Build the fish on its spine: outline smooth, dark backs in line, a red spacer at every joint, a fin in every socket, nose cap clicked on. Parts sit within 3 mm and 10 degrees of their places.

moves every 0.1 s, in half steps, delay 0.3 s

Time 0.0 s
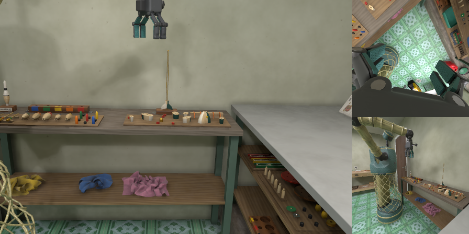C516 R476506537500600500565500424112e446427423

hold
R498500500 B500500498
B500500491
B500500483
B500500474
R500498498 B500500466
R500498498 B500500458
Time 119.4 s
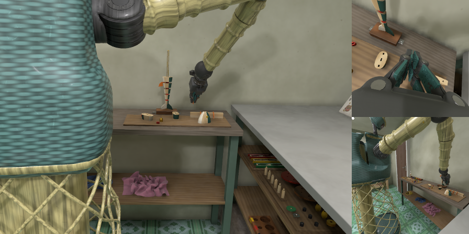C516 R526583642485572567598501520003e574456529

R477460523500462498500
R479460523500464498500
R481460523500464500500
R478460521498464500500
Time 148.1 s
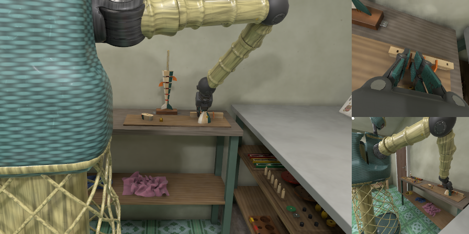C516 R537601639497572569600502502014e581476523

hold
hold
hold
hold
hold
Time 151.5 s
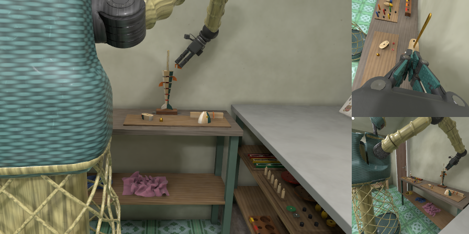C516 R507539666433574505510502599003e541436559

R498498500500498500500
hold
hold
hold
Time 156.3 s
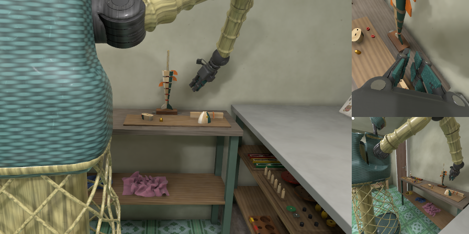C516 R529571654453573550574502568014e563445539

R529534472502538500500
R529534472500538500500
R527532475500536500500
R525532477502534500500
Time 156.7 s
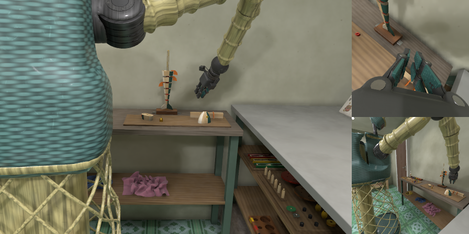C516 R536579648469572561590501544014e571451531

R523530477502532500500e535566457
R520522481502526500500
R512516486500518500500
R505508493500510500500
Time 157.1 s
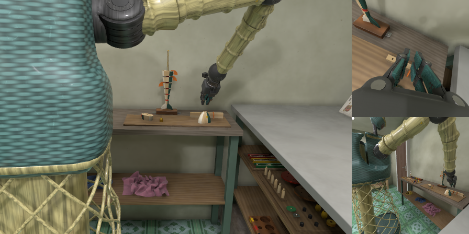C516 R542587643487572568598502518014e579462521

hold
hold
hold
hold
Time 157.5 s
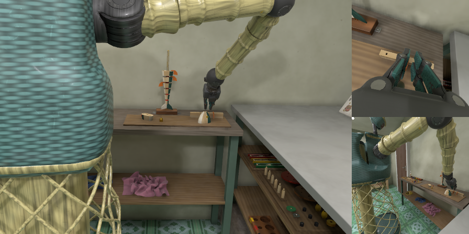C516 R546591640496572569600502503014e583470516

hold
hold
R500500500
hold
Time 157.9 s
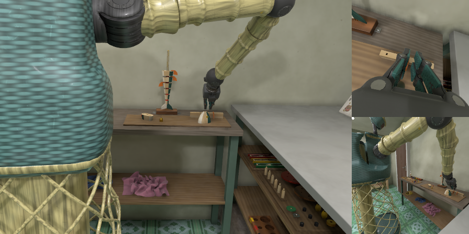C516 R546590640497572569600502503014e583470516

hold
hold
R498512498
R498528498
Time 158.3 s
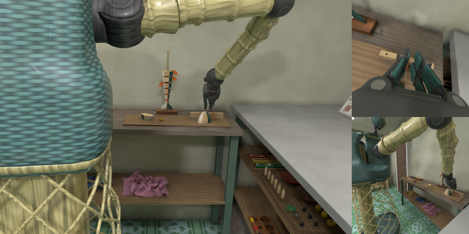C516 R546591640497572569600502503014e583470516

R500538500
R500540500
R500532498
R498520498
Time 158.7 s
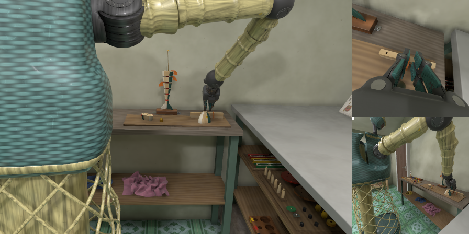C516 R545594640497572569600502503014e583473517

R498508498
hold
R498498500
R498498500500500500486
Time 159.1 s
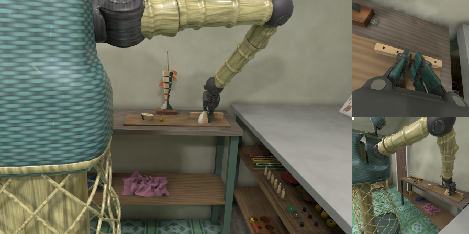C516 R546601640497572569600502503014e583478519

hold
hold
hold
hold
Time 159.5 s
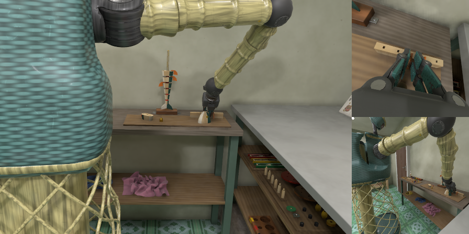C516 R546601640497572569600502503009e583478519

hold
R500480500
R500458500e502476486
R498444500
R492442499500504498500
R474440501500514498500
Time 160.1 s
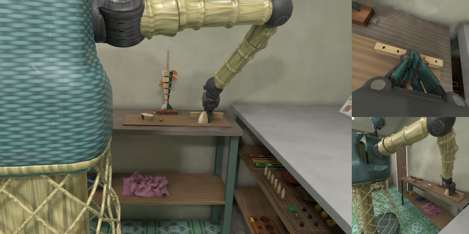C516 R546600640497572569600502503003e583477519

R452442504500522500500
R436442508498530500500e483470528
R428444507498536500500
R426444507498538500500
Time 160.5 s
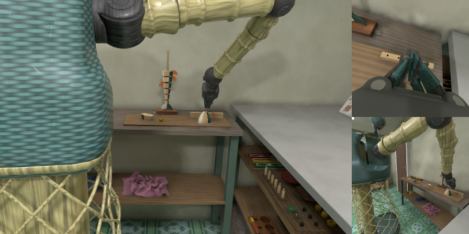C516 R544588640500572569600502498003e583469516

R426442507500538500500
R426442505500538500500e446452573
R426444505498538500500e441452576
R426444507498536500500e433450577
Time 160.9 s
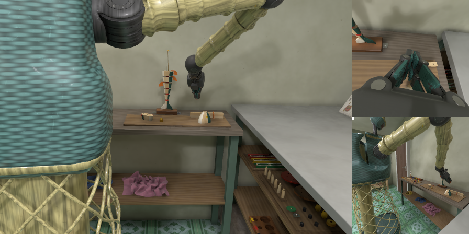C516 R529575641517573566596502473003e577462526

R424442507498536500500e427450575
R424442505500538500500e424452570
R426442505500538500500e419454566
R428444507498538500500e419458562
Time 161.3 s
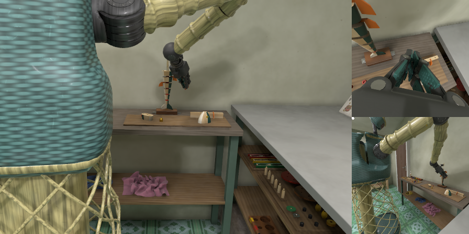C516 R516564642533573559587501450003e565451541

R428444507498538500500e420462558
R433448512498536500500
R438454520500536502500
R447460531500538502500
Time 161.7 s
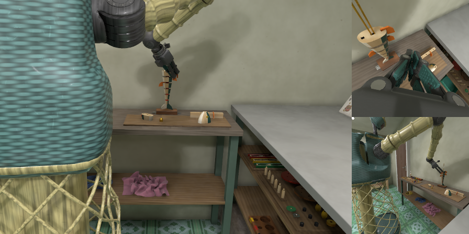C516 R498550643550574545566501425003e548441556

R457468542500536500500
R466478554500536500500
R476486563500536502500
R484492568500532502500
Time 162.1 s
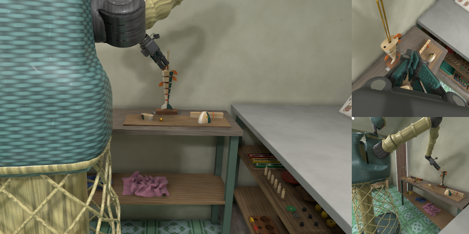C516 R485540647560574529542501409003e531435567

R492496565502528500500
R496498549502520500500
R498498532502512500500
R500498514502506500500
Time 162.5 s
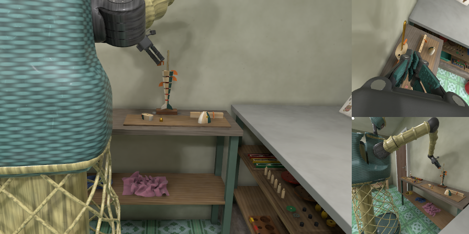C516 R479536661565575511516501401003e515438578

hold
hold
hold
R500500500
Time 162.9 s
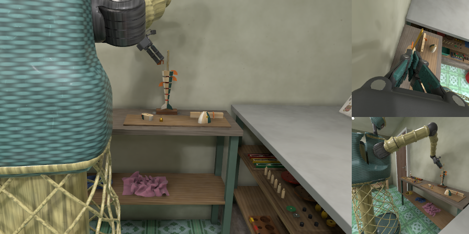C516 R479536669566575504504501400003e508442582

R502500500
R502500500
hold
hold
R502516498
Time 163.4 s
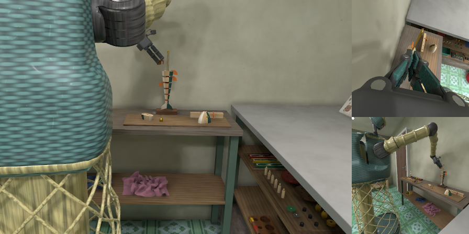C516 R479536669566575504505502400003e509442582

R503532496498498500500
R504540498
R502536500
R500528498
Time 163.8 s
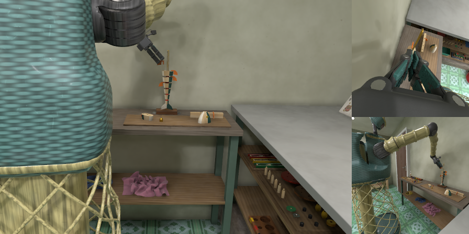C516 R479537669566575504505502400003e509442582

R498516498
R498510498
Re506510501
hold
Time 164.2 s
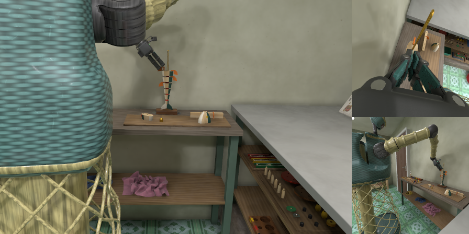C516 R480545669566575504505501400003e509446584

hold
R500496500
R500482500
R500468500
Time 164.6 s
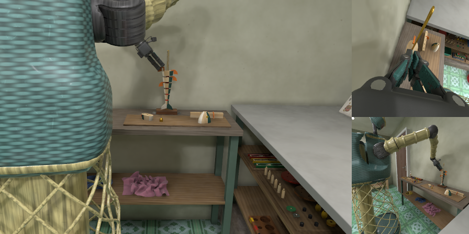C516 R480545668567574504505501400003e509447584

R498460500
R496462500
R496472500
hold
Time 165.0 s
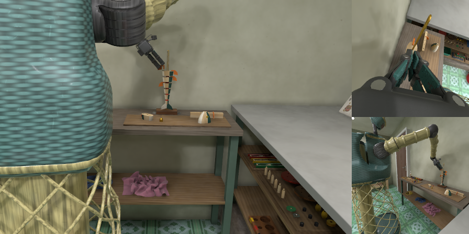C516 R480542669566575504506501400003e510445583

R500496500
hold
hold
hold
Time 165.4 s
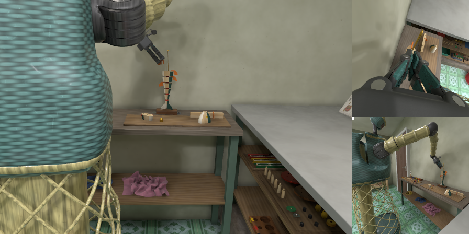C516 R479536669566575504506501400003e510442582

hold
hold
R498500498
hold
R498498498
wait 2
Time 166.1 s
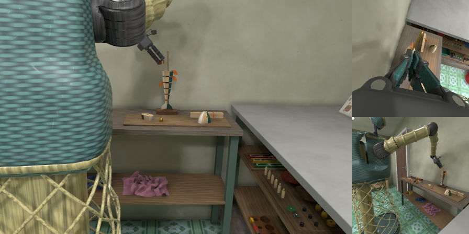C516 R479536669566575504506501400003e510442582

R502516498
R504532498502498500500
R502540498
R500538498500498500500
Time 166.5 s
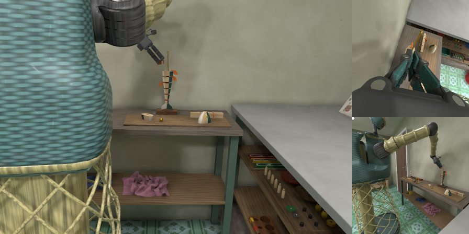C516 R479536669566575504506501400003e510442582

R500528500
R500516500
R498508498
hold
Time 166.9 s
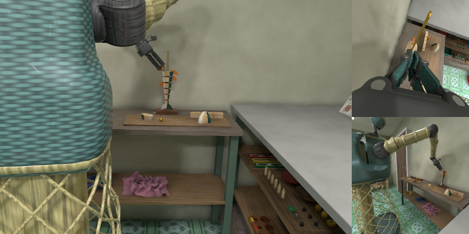C516 R480545668566575505507501400003e509445583

R500502500
hold
hold
R500508500500502500500
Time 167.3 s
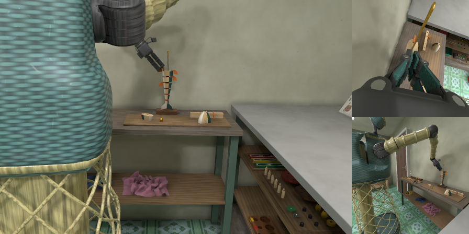C516 R479546668566575506507501400003e509446584

R500516500
R502522500
R502522500500502502500
R502522500
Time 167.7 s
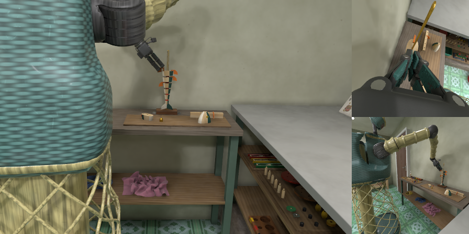C516 R479546668567574505506501400003e509447584

R502522500498502502500
hold
R502514500
R502514500500500502500
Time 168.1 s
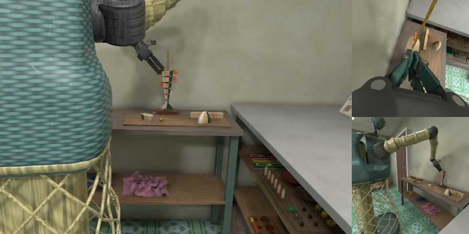C516 R479550668567574505505502400003e508448585

hold
hold
R502506500
R502498500498500504510
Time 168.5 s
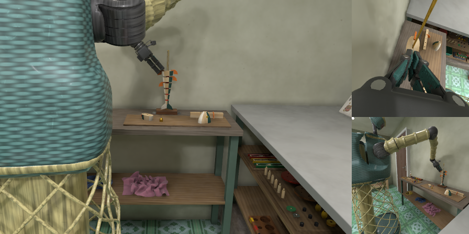C516 R479550668567574505505502400003e507449586

R502498500498500502508
hold
hold
hold
hold
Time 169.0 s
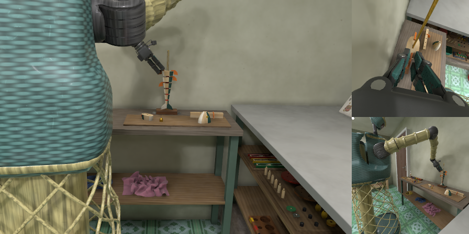C516 R480550668567574504505501400014e508449585

hold
R480492498
R461488493500498500503
R459492479500490500500
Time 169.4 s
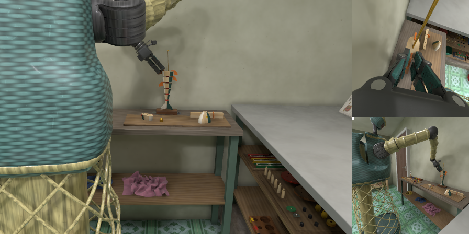C516 R480550668567575504505501400014e508449585

R473502461500482502506
R489514447500472502500
R501526439500466502504e551490474
R503534445498464502500
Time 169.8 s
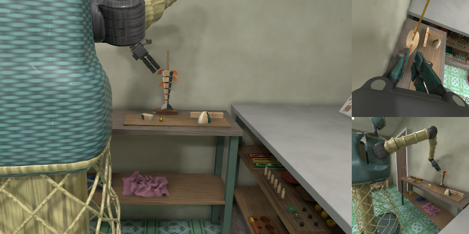C516 R473548665566575508510501401020e506447585

R502542453498466502500
R500554468498466500500
R501562478498464500500
R502570486498464502500
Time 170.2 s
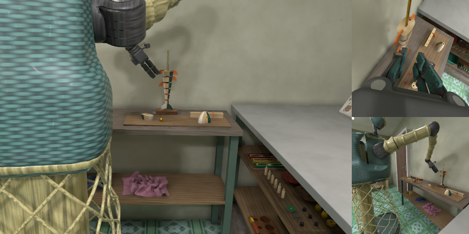C516 R473555653561576524535501406025e516444580

R501572488498464502500
R499572490498464502500e522536501
R501572492500464502500e526538499
R501574490498464502500e524538499
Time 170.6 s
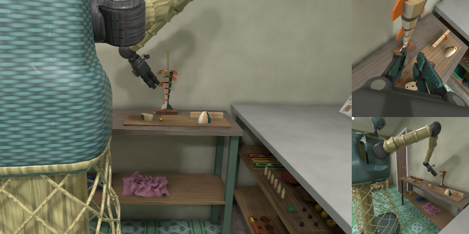C516 R473569648552576539559501419025e521447579

R501572490498464502500e522538499
R501568490500466502500e522538499
R501560490500470500500e518536500
R499546492498478500500
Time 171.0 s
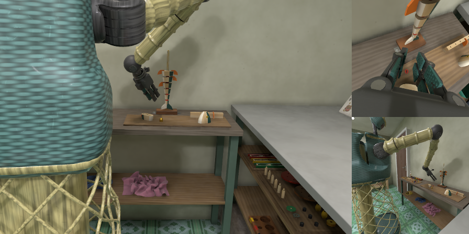C516 R473585646539577550579500439025e526455579

R500530496500486502500
R500512498500492500500
R500502498
hold
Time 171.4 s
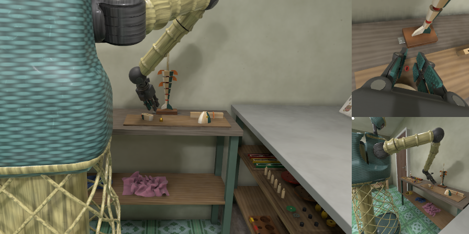C516 R473597645528578556589500455025e529462579

hold
hold
hold
hold
R500498502
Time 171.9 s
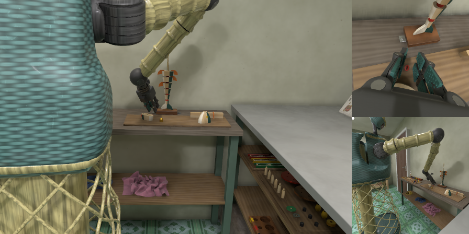C516 R473598644526578557590500457025e530463579

hold
R500500500
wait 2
R500510498
R500522498
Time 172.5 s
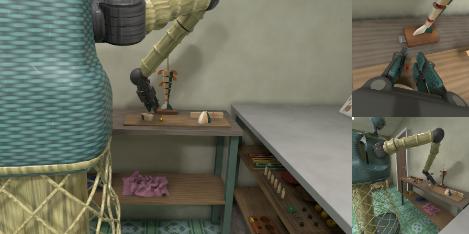C516 R473598645526578557590500457025e530463579

R498526500
R498520500
R500510498
hold
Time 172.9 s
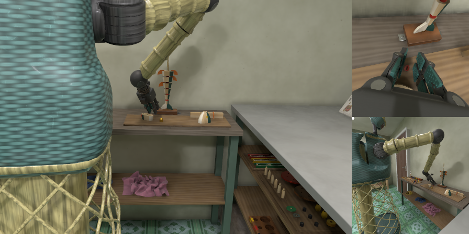C516 R473601645527578557590500457025e529465580

hold
R498500500500500502475
hold
hold
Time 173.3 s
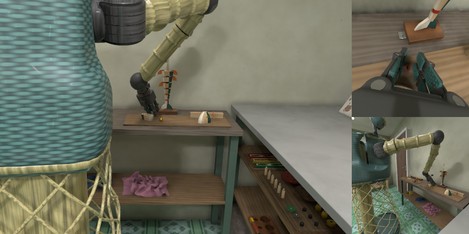C516 R473603644527578557590500457025e528467581

hold
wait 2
R500476500
R500452502500496498500e512466484
R504434503500484498500e530454468
